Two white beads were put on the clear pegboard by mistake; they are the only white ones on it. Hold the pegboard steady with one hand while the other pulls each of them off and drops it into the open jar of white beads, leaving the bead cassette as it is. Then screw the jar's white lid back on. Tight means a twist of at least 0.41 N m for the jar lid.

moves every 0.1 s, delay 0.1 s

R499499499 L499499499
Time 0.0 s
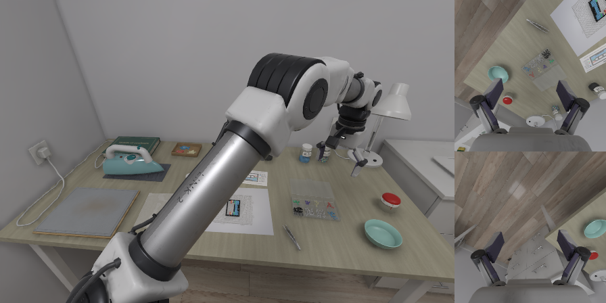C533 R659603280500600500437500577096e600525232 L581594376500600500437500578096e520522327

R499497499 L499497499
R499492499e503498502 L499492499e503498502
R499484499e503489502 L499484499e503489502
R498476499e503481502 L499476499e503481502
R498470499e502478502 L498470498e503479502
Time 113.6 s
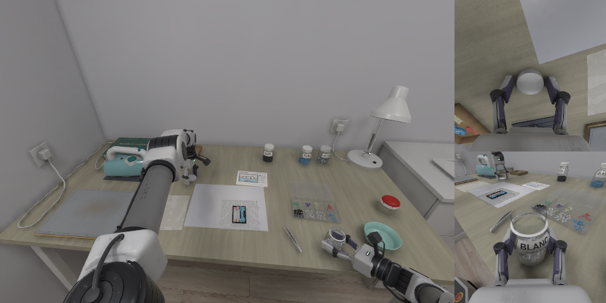C533 R587659359442524577580501560055e589595263 L457664447499600499457499410062e458580373

L500498496500500500460
L499498496500500500460
L499498497500500500490
L500498497500500500490
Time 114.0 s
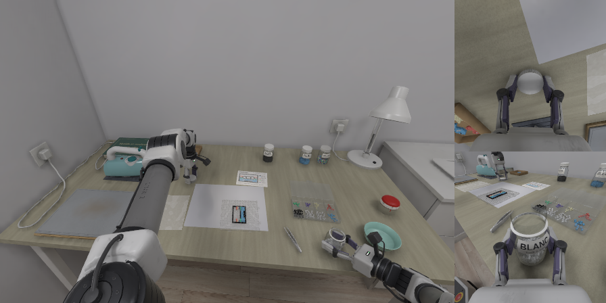C533 R587659359442524577580501560055e589595263 L457664447499600500457499410048e457579373

L500498497500500500490
hold
hold
hold
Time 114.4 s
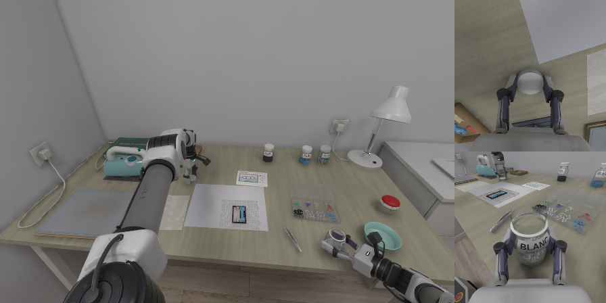C533 R587659359442524577580501560055e589595263 L457664447499600500457499410047e457579373

hold
hold
hold
hold
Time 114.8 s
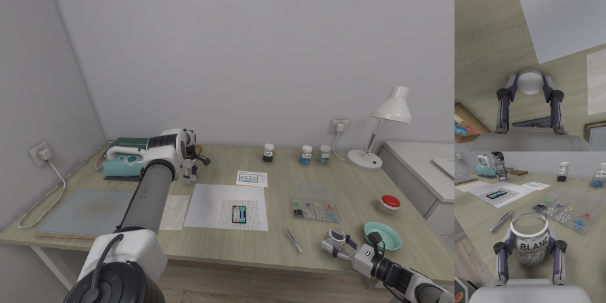C533 R587659359442524577580501560055e589595263 L457664447499600500457499410047e457579373

hold
hold
hold
hold
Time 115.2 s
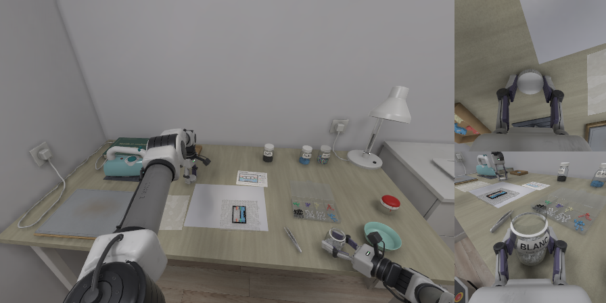C533 R587659359442524577580501560055e589595263 L457664447499600500457499410047e457579373

hold
L500497497
L500489496
L503478495
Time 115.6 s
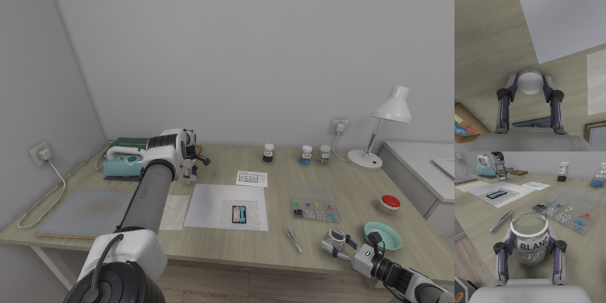C533 R587659359442524577580501560055e589595263 L457664447499600500457499410047e457579373

L512467488
L523462480
L532459474
L536461472499499500500
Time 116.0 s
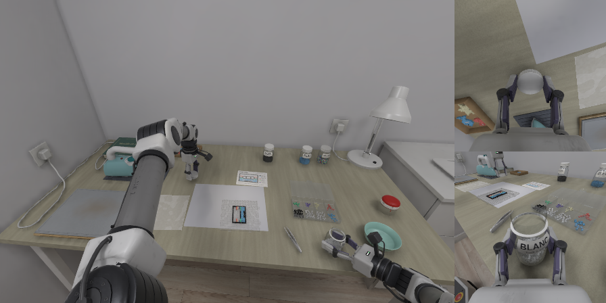C533 R587659359441524577580501560055e589595263 L461654444499600500457500410047e453566372

L540467470499497500500
L544474467499495500500
L550482464499492500500
L554488461499490500500
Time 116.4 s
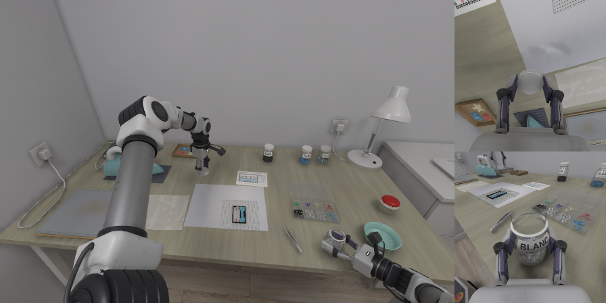C533 R588659359442524577580501560055e589595263 L476642434499600500459500409047e450551368

L558492459499489499500
L559493458500489499500
L558493458499489499500
L558494458499489499500
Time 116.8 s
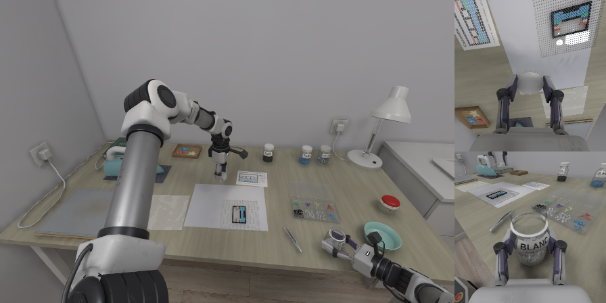C533 R587659359442524577580501560055e589595263 L496639420499600500472500404047e458541365

L559494458499489499500
L559494459500489499500
L559494459499489499500
L558494459499488499500
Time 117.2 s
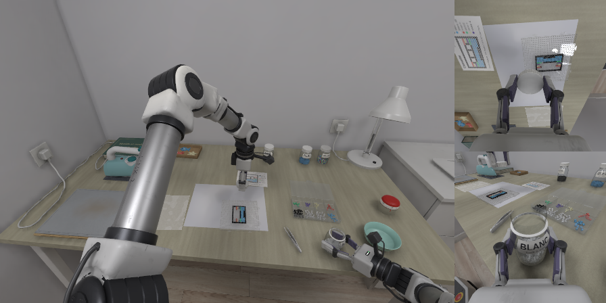C533 R587659359442524577580501560055e589595263 L518636405499600500485500401047e475533360

L559495459499488499500
L559494459500489499500
L559495459499489499500
L559495459499489499500
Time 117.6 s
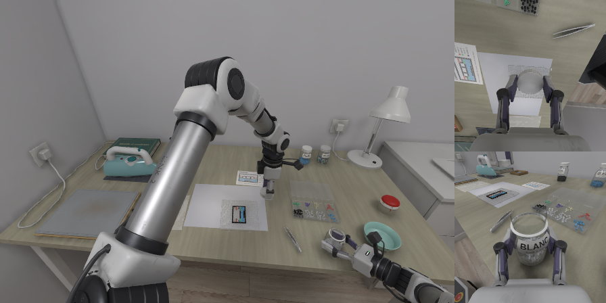C533 R587659359442524577580501560055e589595264 L539634391499600500500500400047e496527350

L559495459499489499500
L560494460500489499500
L559495460499489499500
L556497461499490499500
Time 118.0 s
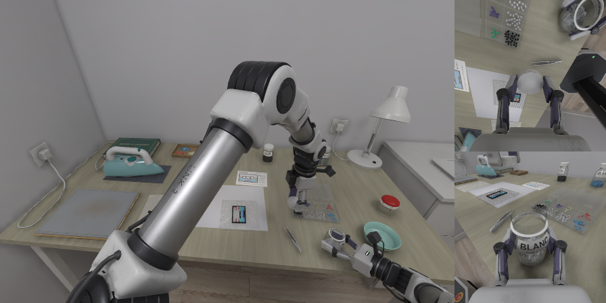C533 R587659359442524577580501560055e589595264 L561632377498600500514501401047e516526336

L548501466499492498500
L539506471499495498500
L530510476499497499500
L524513480
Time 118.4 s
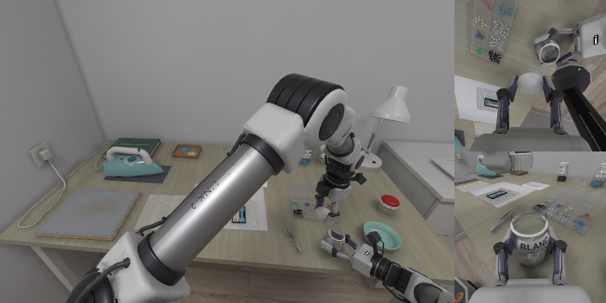C533 R587659359442524577580501560055e588595264 L579632364499600500524500403047e528530325

L521515481
L519514484
L512510488
hold
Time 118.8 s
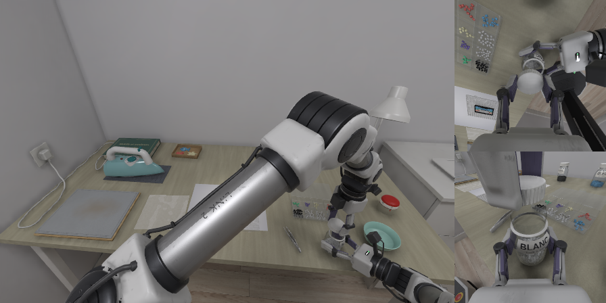C533 R587659359442524577580501560055e588594264 L587637358499600499525500403047e535536320

hold
hold
hold
hold
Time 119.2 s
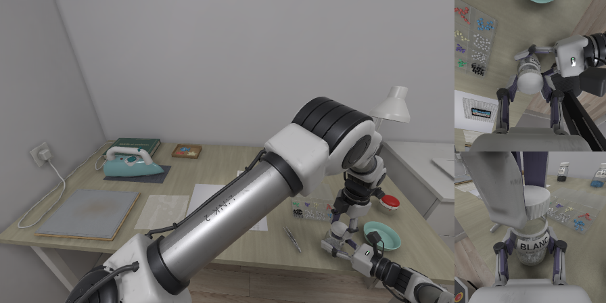C533 R587659359442524577580501560055e588594264 L589638356499600499525499403047e536537320

hold
L500500500
L499500501
hold
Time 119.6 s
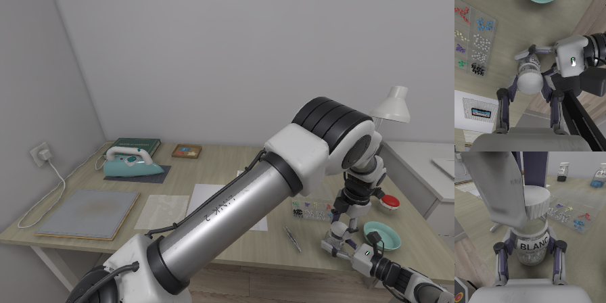C533 R587659359442524577580501560055e588594264 L589639357499600499525499403047e536537320

hold
hold
hold
hold
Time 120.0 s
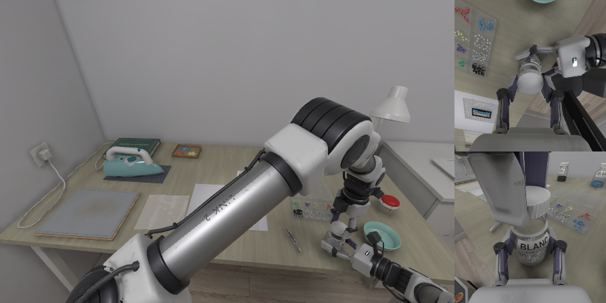C533 R587659359442524577580501560055e588594264 L588639357499600499525499403047e536537320

hold
hold
hold
hold
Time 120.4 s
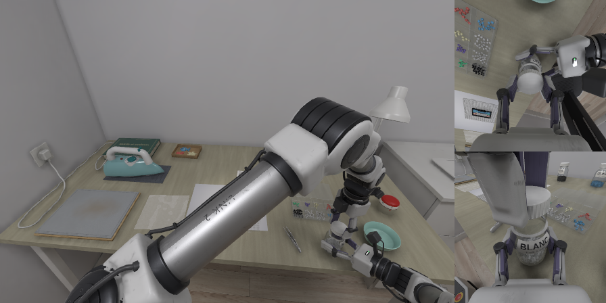C533 R587659359442524577580501560055e588594264 L588639357499600499525499403047e536537320

hold
hold
hold
hold
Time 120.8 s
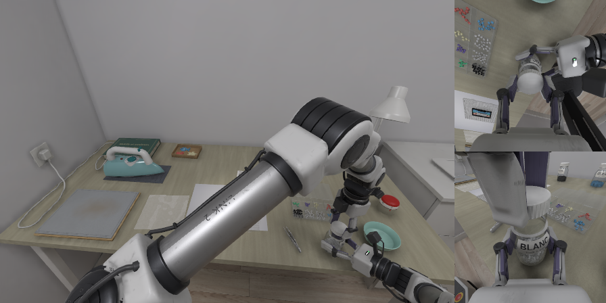C533 R587659359442524577580501560055e588594264 L588639357499600499525499403047e536537320

hold
hold
hold
hold
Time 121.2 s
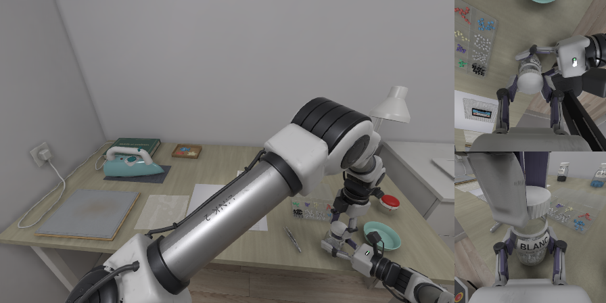C533 R587659359442524577580501560055e588594264 L588639357499600499525499403047e536537320

hold
L500503499
L501507499
L501509499
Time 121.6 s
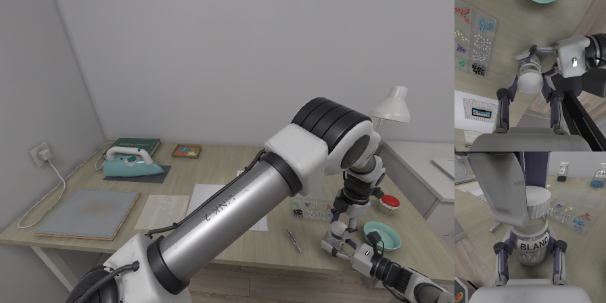C533 R587659359442524577580501560055e588594264 L589639357499600499525499403047e536537320

L500508499
L499507498
L499506498
hold
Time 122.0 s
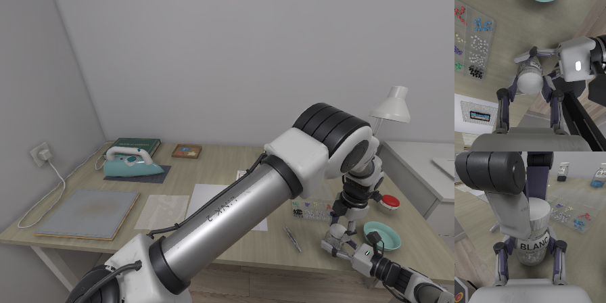C533 R587659359442524577580501560055e588594264 L589643357499600499525499403048e537540321

hold
hold
hold
hold
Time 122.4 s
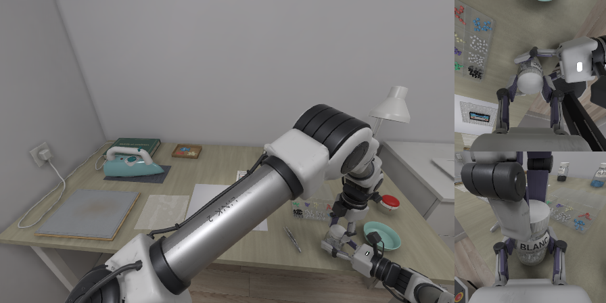C533 R587659359442524577580501560055e588595264 L589643357499600500525500403048e537540321

hold
hold
hold
hold
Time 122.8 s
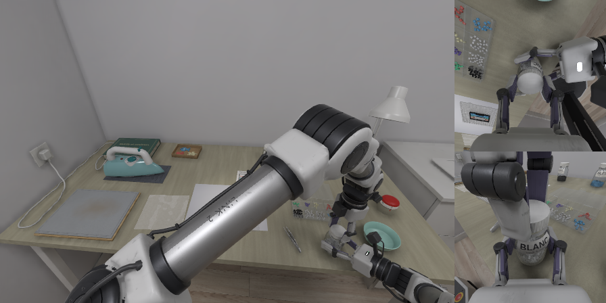C533 R587659359442524577580501560055e588595264 L589643357499600500525500403048e537540321

hold
hold
hold
hold
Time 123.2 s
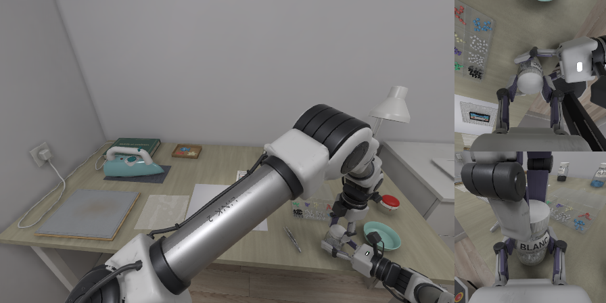C533 R587659359442524577580501560055e588595264 L589643357499600500525500403048e537540321

hold
hold
hold
hold
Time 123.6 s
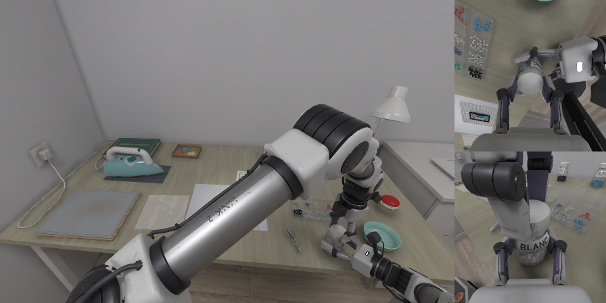C533 R587659359442524577580501560055e588595264 L589643357499600500525500403048e537540321

hold
hold
hold
hold
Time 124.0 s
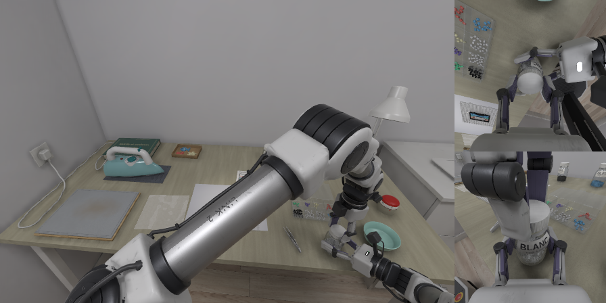C533 R587659359442524577580501560055e588595264 L589643357499600500525500403048e537540321

hold
hold
hold
hold
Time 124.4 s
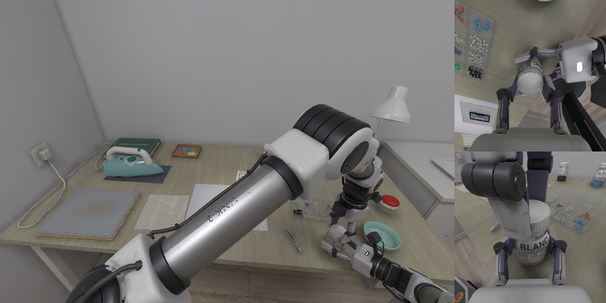C533 R587659359442524577580501560055e588595264 L589643357499600500525500403048e537540321

hold
hold
hold
hold
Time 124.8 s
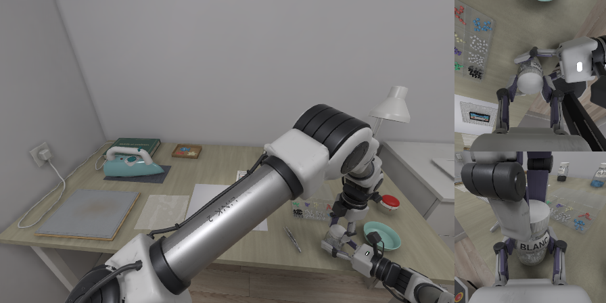C533 R587659359442524577580501560055e588595264 L589643357499600500525500403048e537540321

hold
hold
hold
hold
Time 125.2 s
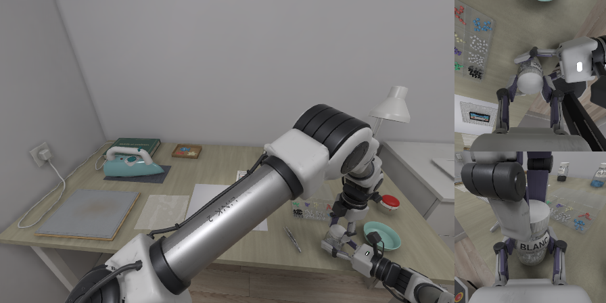C533 R587659359442524577580501560055e588595264 L589643357499600500525500403048e537540321

hold
hold
hold
hold
